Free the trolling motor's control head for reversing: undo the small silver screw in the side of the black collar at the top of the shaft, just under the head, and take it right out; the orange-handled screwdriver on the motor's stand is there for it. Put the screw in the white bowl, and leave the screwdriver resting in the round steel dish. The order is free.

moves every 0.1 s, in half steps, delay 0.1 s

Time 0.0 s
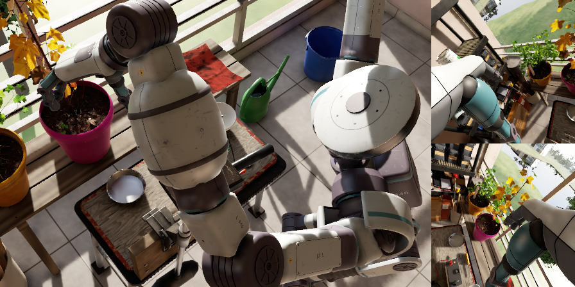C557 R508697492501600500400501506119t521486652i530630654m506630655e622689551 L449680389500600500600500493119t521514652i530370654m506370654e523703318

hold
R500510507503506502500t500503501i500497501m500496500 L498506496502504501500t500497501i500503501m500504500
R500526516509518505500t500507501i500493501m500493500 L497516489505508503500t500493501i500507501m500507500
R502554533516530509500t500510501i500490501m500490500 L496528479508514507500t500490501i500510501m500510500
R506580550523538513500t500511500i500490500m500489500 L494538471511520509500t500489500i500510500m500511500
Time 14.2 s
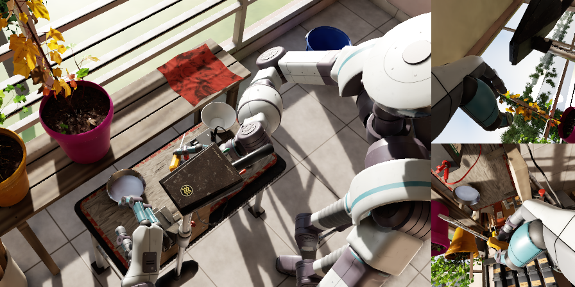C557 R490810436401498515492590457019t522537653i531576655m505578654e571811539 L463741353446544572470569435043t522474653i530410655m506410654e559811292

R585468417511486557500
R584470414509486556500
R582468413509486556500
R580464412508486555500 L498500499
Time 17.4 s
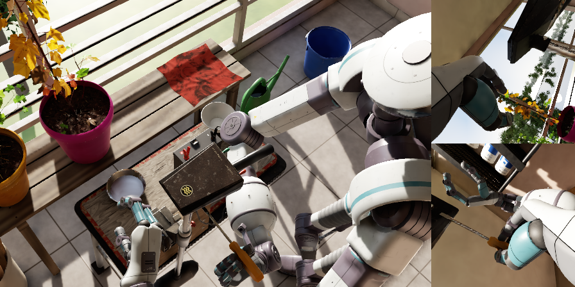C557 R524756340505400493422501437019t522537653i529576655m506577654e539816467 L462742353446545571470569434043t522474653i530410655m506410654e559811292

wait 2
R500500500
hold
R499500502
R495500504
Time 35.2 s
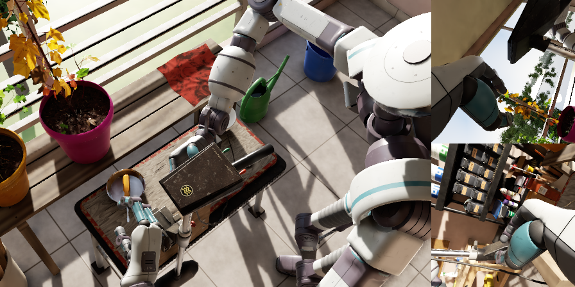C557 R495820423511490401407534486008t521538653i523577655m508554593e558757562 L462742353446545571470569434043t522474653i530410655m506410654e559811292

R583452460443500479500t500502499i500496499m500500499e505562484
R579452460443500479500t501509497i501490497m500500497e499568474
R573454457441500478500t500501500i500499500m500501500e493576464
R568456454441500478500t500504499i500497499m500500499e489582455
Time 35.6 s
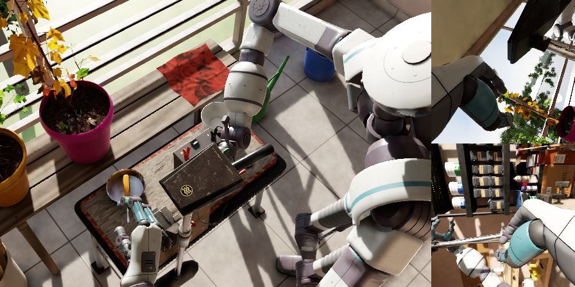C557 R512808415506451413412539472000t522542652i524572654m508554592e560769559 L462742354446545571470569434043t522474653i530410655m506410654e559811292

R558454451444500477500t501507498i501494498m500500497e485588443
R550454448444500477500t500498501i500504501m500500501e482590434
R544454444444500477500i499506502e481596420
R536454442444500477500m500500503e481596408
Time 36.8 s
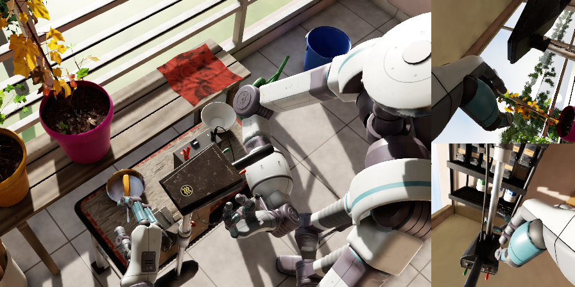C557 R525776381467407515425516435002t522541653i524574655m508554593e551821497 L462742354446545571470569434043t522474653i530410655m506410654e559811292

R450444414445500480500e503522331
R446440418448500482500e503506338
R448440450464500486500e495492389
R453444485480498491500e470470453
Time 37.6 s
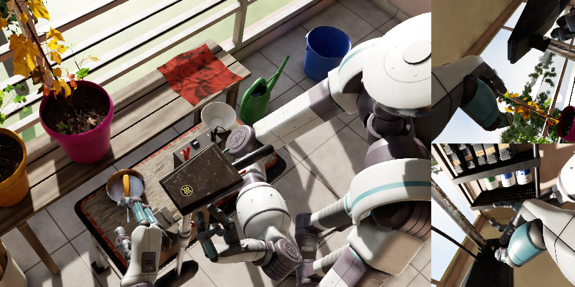C557 R506756366454432557426495433002t522541653i524574655m508554593e543819456 L462742354446545571470569434043t522474653i530410655m506410654e559811292

hold
hold
hold
hold
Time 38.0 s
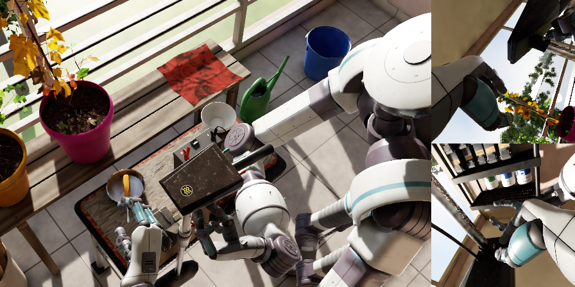C557 R506754366453432556426496433002t522541653i524574655m508554593e543819457 L462742353446545571470569434043t522474653i530410655m506410654e559811292

hold
R500500500
hold
hold
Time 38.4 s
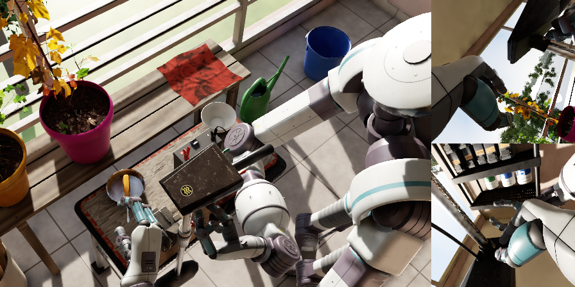C557 R505754366453432556426496433002t522541653i524574655m508554593e542819457 L462742353446545571470569434043t522474653i530410655m506410654e559811292

hold
R503496506
R506492513501500498500
R507490516
R505490515
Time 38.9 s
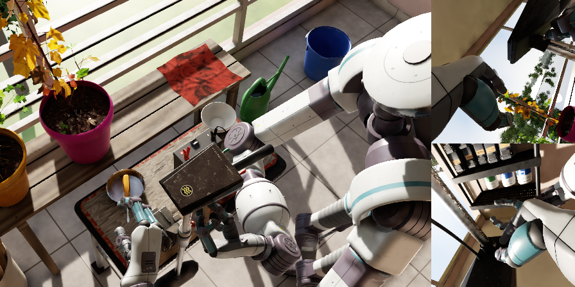C557 R506754368453432556426496433002t522541653i524574655m508554593e543819458 L462742353446545571470569434043t522474653i530410655m506410654e559811292

hold
R501498503
hold
hold
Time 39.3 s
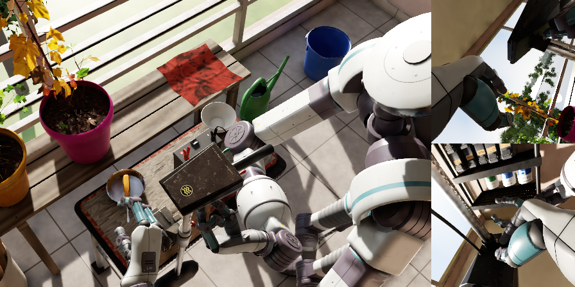C557 R507752369453432556426497433002t522542653i524574655m508554593e543819460 L462742353446545571470569434043t522474653i530410655m506410654e559811292

Rt499499500
R497498505
R496498507
R500500500t499498501
hold
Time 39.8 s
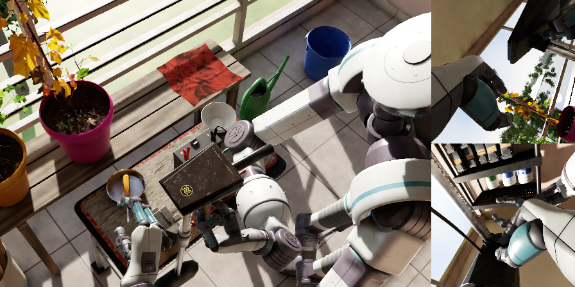C557 R506752370453432556426496433001t522543653i524574655m508554593e543819460 L462742353446545571470569434043t522474653i530410655m506410654e559811292

R504500498t499498501
Rt499498500
hold
Rt498498500
Rt498498500
R500498500496500502500
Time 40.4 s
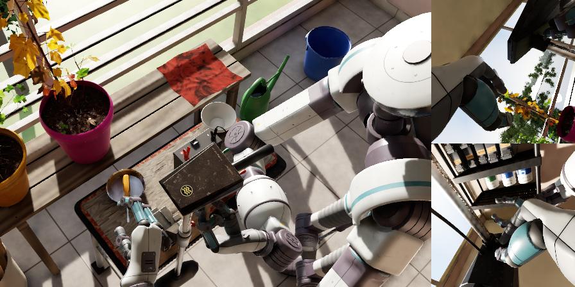C557 R507752370453432556426496433002t522542653i524574655m508554593e543819460 L462742353446545571470569434043t522474653i530410655m506410654e559811292

R498500499492498509500
R498500496488498516500
R495502497485498522500t498498501
R495502497486498517500t499499500
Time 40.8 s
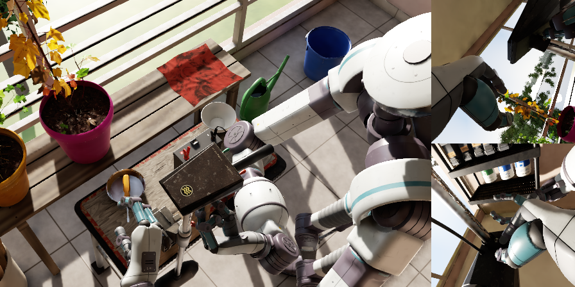C557 R507752370458432560427486433003t521540653i524574655m508554593e542819459 L462742353446545571470569434043t522474653i530410655m506410654e559811292

R495502497491498511500t501501500
R499500497
R500502500499500502500
hold
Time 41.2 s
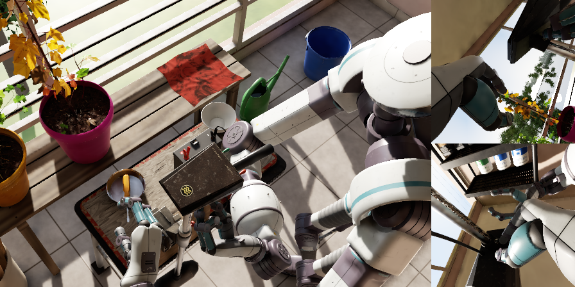C557 R506753369463432563429477433003t521541653i524574655m508554593e541817458 L462742353446545571470569434043t522474653i530410655m506410654e559811292

R500500500
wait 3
R501498498
hold
hold
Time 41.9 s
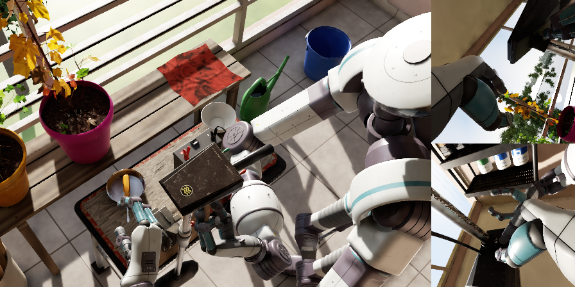C557 R506753369463432564429477433003t521541653i524574655m508554593e541817458 L462742353446545571470569434043t522474653i530410655m506410654e559811292

hold
R499500502
R497500505
R496500507
R494500506
R494500506
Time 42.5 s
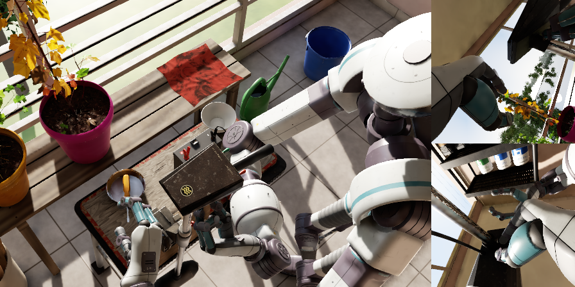C557 R506753370463432564429477433003t521541653i524574655m508554593e541817459 L462742353446545571470569434043t522474653i530410655m506410654e559811292

R500500500
Ri500501500
hold
hold
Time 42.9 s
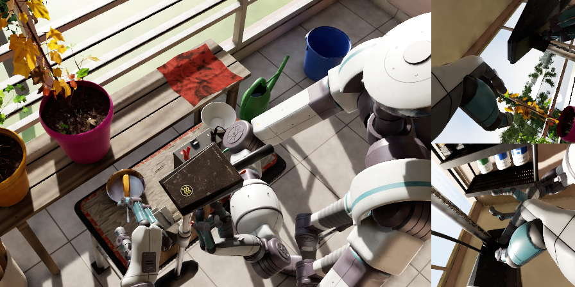C557 R505753370463432563429477433003t521541653i524574655m508554593e541818459 L462742353446545571470569434043t522474653i530410655m506410654e559811292

hold
hold
R500504493506500494500
R498506487510500487500
R491506488513502482500
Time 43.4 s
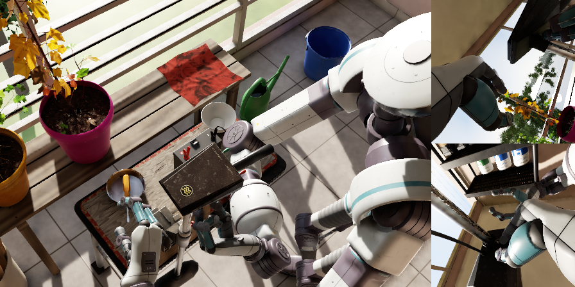C557 R505753369462432563429479433003t521541653i524575655m508554593e541818459 L462742353446545571470569434043t522474653i530410655m506410654e559811292

R482504492515502481500e491490504
R479502504511500488500e480482514
R479498513503500495500e486486517
R475500504e493494505
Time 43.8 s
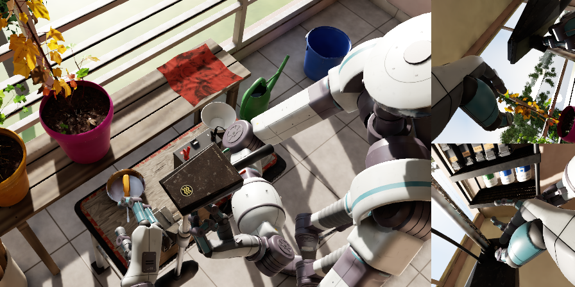C557 R502754368454431557427493432003t521541653i524575655m508554593e540817460 L462742353446545571470569434043t522474653i530410655m506410654e559811292

R471494490500500500500e488486493
R477486487e477474492
R492474498t501507499e477474496
R520478521t500512498e492490514
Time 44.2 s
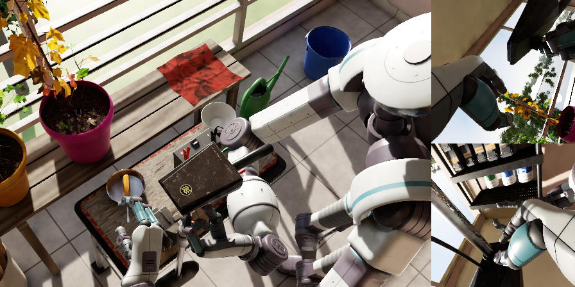C557 R498753367454432557426493433012t522532655i524575655m508554593e538814459 L463742353446545571470569434043t522474653i530410655m506410654e559811292

R540490539t498515497e505508531
R534514533t499512497e511514529
R511524513
R478516483t499499500i501490498
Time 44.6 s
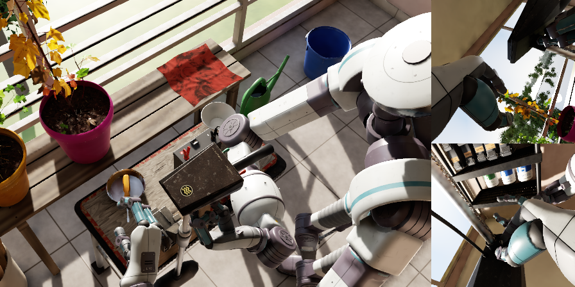C557 R503752372453432556427494432003t522545652i523583656m508554593e538814463 L462742353446545571470569434043t522474653i530410655m506410654e559811292

R454502464t500496501i502488498
R462482469t500495501
R487472490i500499500
R520478518t499509498i499502500e510510510
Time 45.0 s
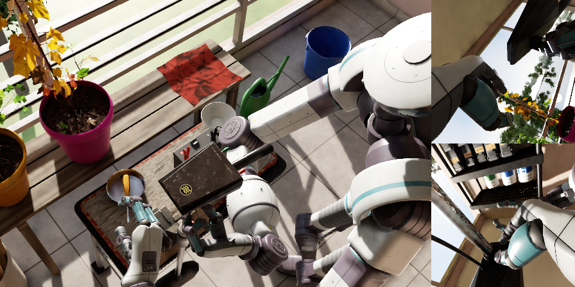C557 R498753367454432557426493433009t522534654i524572655m508554593e537814459 L463742354446545571470569434043t522474653i530410655m506410654e559811292

R541488542t496512498
R533512535t497511498
R513524514t498503500i500499500
R488518493t499500500i502489498
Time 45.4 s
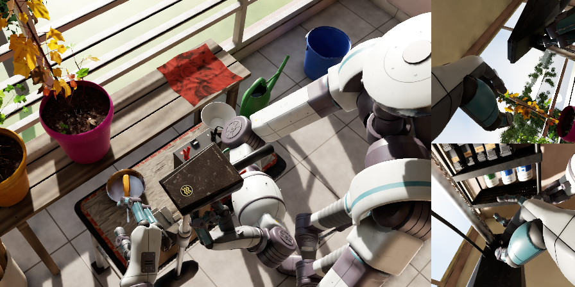C557 R503752372453432556427494432004t521544653i522583656m508555593e540817463 L462742353446545571470569434043t522474653i530410655m506410654e559811292

R476508482t501497501i502490498
R479502484i501494499
Ri500499500
Ri500501500
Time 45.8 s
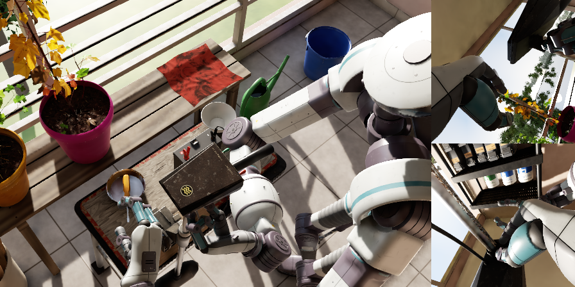C557 R500754370454432557427493433003t521541654i524573655m508554593e540817461 L462742354446545571470569434043t522474653i530410655m506410654e559811292

hold
R496498500
R487496490
R479492484t502503499e486484485
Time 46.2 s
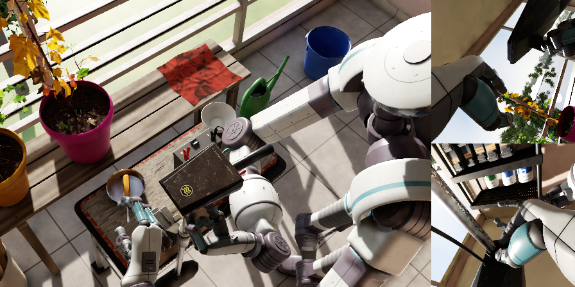C557 R500754369454432557427494432005t520539654i524574655m508554593e540817461 L462742353446545571470569434043t522474653i530410655m506410654e559811292

R482482487e472468489
R492474498t502509498e474470497
R519478520t500513497e492490514
R540488539t497515497e505508531
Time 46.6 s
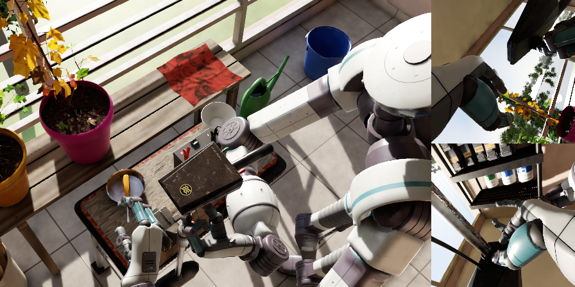C557 R499752367454432557426493433011t525533655i524574655m508555593e537813459 L462742353446545571470569434043t522474653i530410655m506410654e559811292

R533510535t497513497e510514531
R511526513t498503499i500499500e510512515
R478516483t499497501i501490498e499498490
R456500463t500494502i501489498e489486471
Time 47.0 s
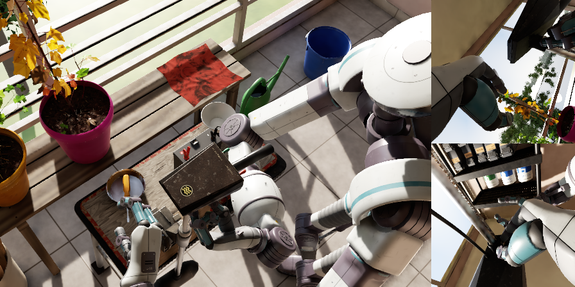C557 R503754372453432556427494432000t522547651i523581656m508554593e538815464 L462742353446545571470569434043t522474653i530410655m506410654e559811292

R462484469e486482471
R487474490t501501500i499500500e489488487
R520478518t499509498i500502500e497498512
R541488542t496512497e507508532
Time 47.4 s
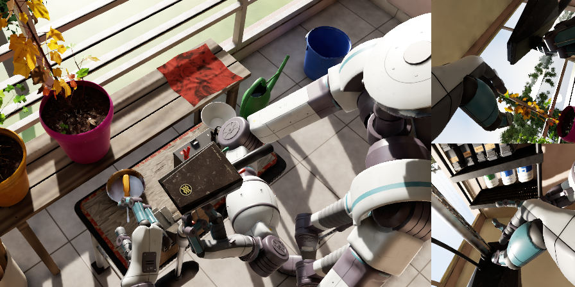C557 R498752367454432557426493433011t525532655i524573655m508554593e537813459 L462742353446545571470569434043t522474653i530410655m506410654e559811292

R533512535t497511497e512514532
R511524513t497503499i500499500e510512515
R478516483t499499501i501490499e499498490
R456500463t500497501i501489498e489486471
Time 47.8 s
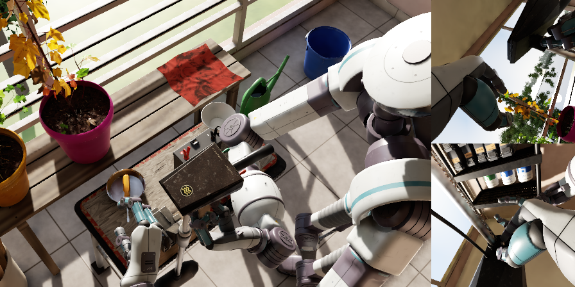C557 R503754372453432556427494432002t521545652i523580656m508554593e538815464 L462742353446545571470569434043t522474653i530410655m506410654e559811292

R464482470t501497501i501495499e486484471
R487474490i500501500e491488488
R520478518t500510498e500498512
R542488540t497513497e507508532
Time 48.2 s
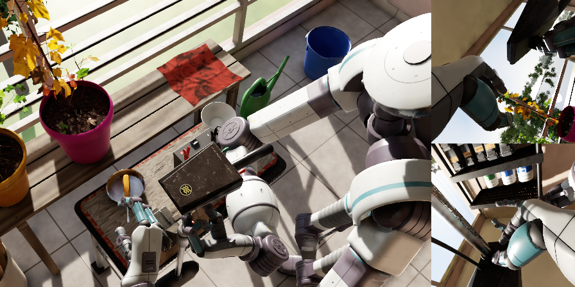C557 R499751367455432557426493433012t524531655i524573655m508555593e537813459 L462742353446545571470569434043t522474653i530410655m506410654e559811292

R534514533t498512497e511516529
R511524513e508512514
R478516483t499500501i501490498e499498490
R455500465t500497501i501489497e489486471
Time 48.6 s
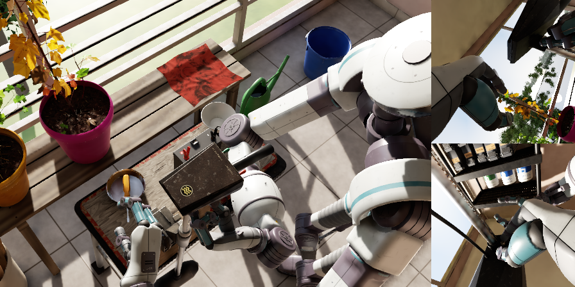C557 R503753372453432556427494432003t521546652i523583657m508554593e538815464 L462742353446545571470569434043t522474653i530410655m506410654e559811292

R462482469t500496501e486482471
R487474490i500501500e491488488
R520478518t499509498e499498513
R542488540t496513498e507508532
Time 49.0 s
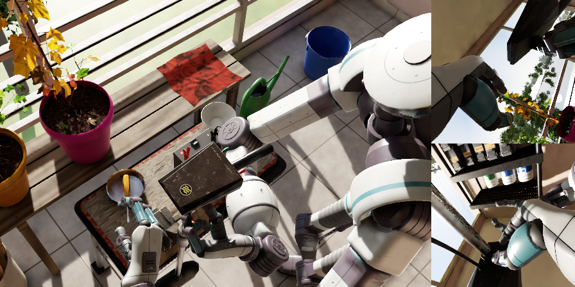C557 R499752367455432558426493433012t524532655i524573654m508555593e537813459 L462742353446545571470569434043t522474653i530410655m506410654e559811292

R534514533t498511498e511516529
R513526514t497504499e509514517
R488518493t499499500i501490498e501502498
R476506482t500497501i501489498e495494485
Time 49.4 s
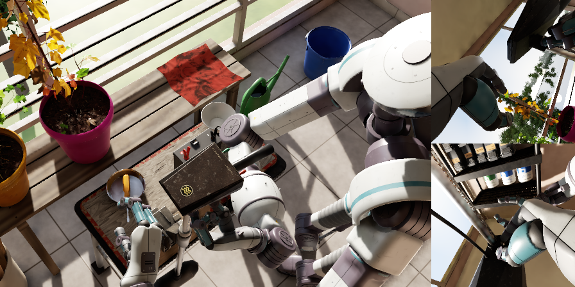C557 R503754372453432556427494432002t521545652i523580656m508554593e538815464 L462742353446545571470569434043t522474653i530410655m506410654e559811292

R479500484i501493499e495494485
Ri500499500e500498493
Rt502500500i500502501
hold
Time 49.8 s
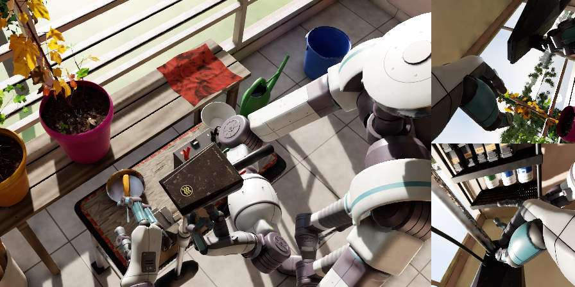C557 R500754369454432557426493433002t520541654i524572654m508554593e538814461 L462742353446545571470569434043t522474653i530410655m506410654e559811292

R496500500i500502500
R486496492
R479492484
R483482486t502504499
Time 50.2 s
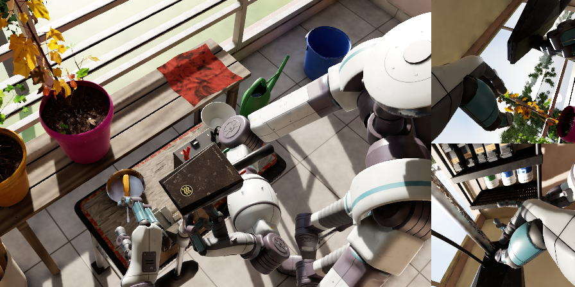C557 R499754368454432557426493433007t520537654i524574655m508554593e538814461 L462742353446545571470569434043t522474653i530410655m506410654e559811292

R495474497t502508498
R521478519t500512497e496496514
R540488539t497514497e503504532
R533510535t496512497e508512530
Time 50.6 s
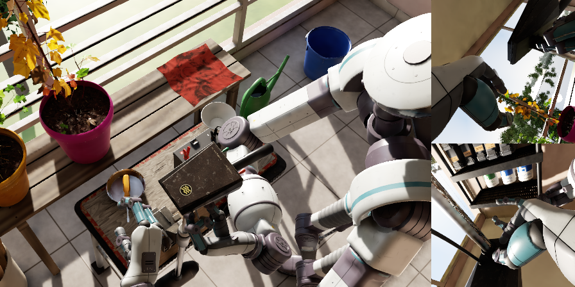C557 R500751368454432557426493433008t525536654i524574655m508554593e537813460 L462742353446545571470569434043t522474653i530410655m506410654e559811292

R511526513t498503500e510512515
R478516483t499497501i501490498e499498490
R456498463i501489498e489486471
R463484467t500496501e487484470
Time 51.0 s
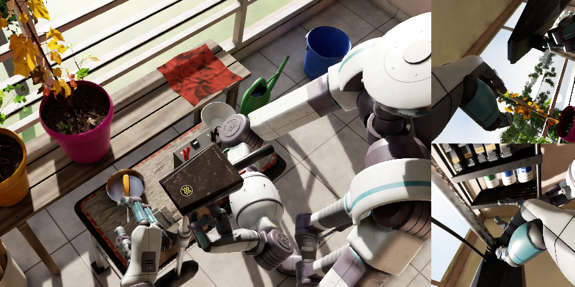C557 R500754370454432557427493432001t521544653i524575655m508554593e538814463 L462742354446545571470569434043t522474653i530410655m506410654e559811292

R488474489i500500501e489488487
R520478518t499509498i500502500e497498512
R542490540t496513497i500502500e507510532
R534514533t497512498e513514530
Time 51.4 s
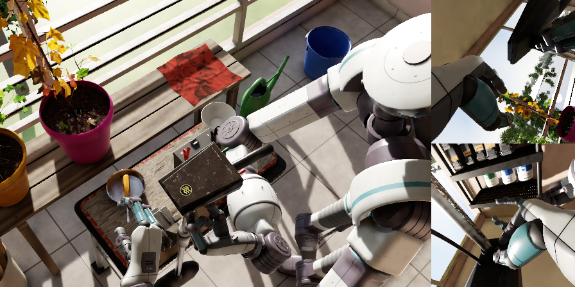C557 R501751369454432557426493433005t523539654i524574655m508555593e537813460 L462742353446545571470569434043t522474653i530410655m506410654e559811292

R512524511t497504499
R478514483t499499500i501490498
R455500465t500497501i501489498
R462482469t501496501i500496499
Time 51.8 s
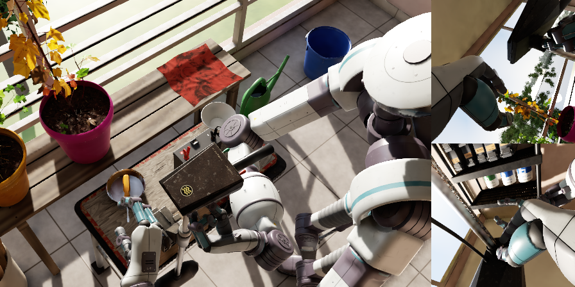C557 R500754370454432557427494432000t520544652i524575655m508554593e538815463 L462742354446545571470569434043t522474653i530410655m506410654e559811292

R488474489i500501500e486484488
R521478519t499509498e495494513
R542488540t496513498e504506533
R534514533t497512497e513516530
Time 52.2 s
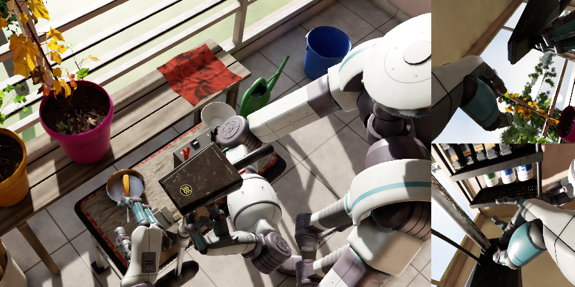C557 R501751369454432557426493433005t523539654i524574655m508555593e537813460 L462742353446545571470569434043t522474653i530410655m506410654e559811292

R512524511t497504499e508512514
R478516483t499499500i501490498e499498490
R455500465t500496501i501489498e489486471
R462482469t501496501e486482471
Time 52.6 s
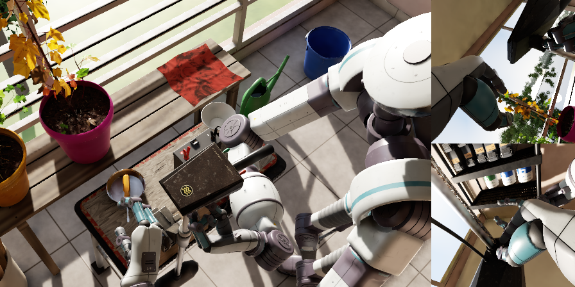C557 R501754370454432557427494432000t520545652i524575655m508554593e538814463 L462742354446545571470569434043t522474653i530410655m506410654e559811292

R488474489i500500501e491488488
R521478519t499509498e498500511
R542488540t496513497i500502500e507510532
R534514533t497511498e513516530
